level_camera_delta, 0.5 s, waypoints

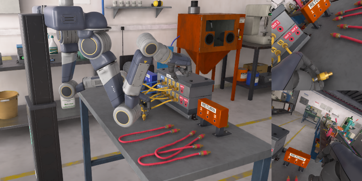R 187 279 1053, 24 91 35, 90 -34 28, 20, tips 15 23 125, 15 71 126, 6 43 74, -10 40 66, -21 40 59. L 46 571 1349, 5 100 -8, -100 5 -1, 6, tips 15 -31 125, 15 -61 126, 6 -43 74, -10 -40 66, -22 -39 59. Base. Camera 1445, 0 31 95, 100 0 0

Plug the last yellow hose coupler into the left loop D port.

R500500500t499501500i500500500m500500500r500500499l500500500 L492487486498499500494t502475491i504524489m500500495r500500495l501499496 B500500500
